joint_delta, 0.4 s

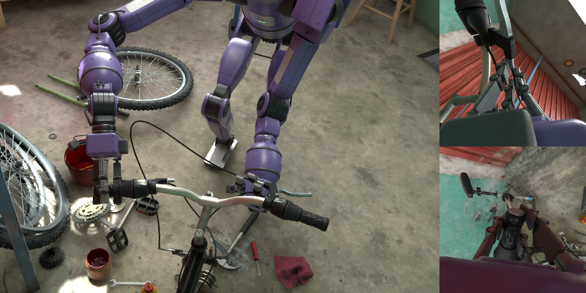R joints 85 64 -41 80 65 -35 -76, 885 -200 643, 72 36 -59, -58 -15 -80, 29. L joints 65 -4 39 56 -33 85 108, 699 143 666, 47 -12 88, -87 11 48, 6. Torso joints 156. Camera 1585 236 1664, -69 -15 -71, -31 95 10

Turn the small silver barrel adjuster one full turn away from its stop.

R502499499501497499501471 L515499508483507507477522
